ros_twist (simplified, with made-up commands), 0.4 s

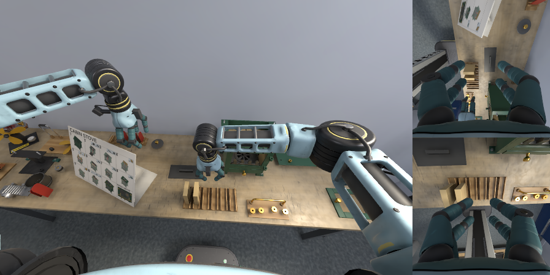R 397 5 243, 0 -8 -100, 1 -100 8, 27, tips 19 -21 131, 19 22 131, -19 22 131, -19 -22 131. L 454 270 386, 0 0 -100, 100 0 0, 55, tips 18 36 131, 19 -35 131, -19 -36 131, -19 36 131. Base. Camera 131 6 786, 64 4 -77, 6 -100 0

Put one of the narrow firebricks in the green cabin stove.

right_twist: {linear: {x: -0.035, y: 0.109, z: -0.125}, angular: {x: 0.13, y: 0.00, z: 0.02}}
right_gripper: {position: 0.027}
right_thumb: {thumb_x: 0.000, thumb_y: 0.000, thumb_z: 0.000}
right_index: {index_x: 0.000, index_y: 0.000, index_z: 0.000}
right_middle: {middle_x: 0.000, middle_y: 0.000, middle_z: 0.000}
right_ring: {ring_x: 0.000, ring_y: 0.000, ring_z: 0.000}
left_twist: {linear: {x: 0.000, y: 0.001, z: 0.000}, angular: {x: 0.00, y: 0.00, z: 0.00}}
left_gripper: {position: 0.054}
left_thumb: {thumb_x: 0.000, thumb_y: 0.000, thumb_z: 0.000}
left_index: {index_x: 0.000, index_y: 0.000, index_z: 0.000}
left_middle: {middle_x: 0.000, middle_y: 0.000, middle_z: 0.000}
left_ring: {ring_x: 0.000, ring_y: 0.000, ring_z: 0.000}
cmd_vel: {linear: {x: 0.000, y: 0.000}, angular: {z: 0.000}}
